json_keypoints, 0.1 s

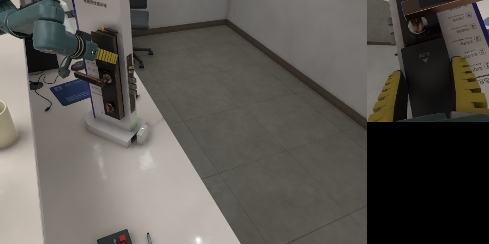R -63 238 376, -80 16 -58, -20 -98 0, 70. Base. Camera 723 657 840, -75 -13 -65, -22 97 5
{"arm": {"points": [32.7, 218.0, 445.1, -54.4, 281.5, 375.8, -72.5, 193.8, 376.2]}, "base": [0.0, 0.0, 0.000]}

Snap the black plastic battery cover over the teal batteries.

{"arm": {"points": [29.7, 217.2, 444.9, -58.0, 277.8, 375.8, -75.0, 196.1, 376.2]}}
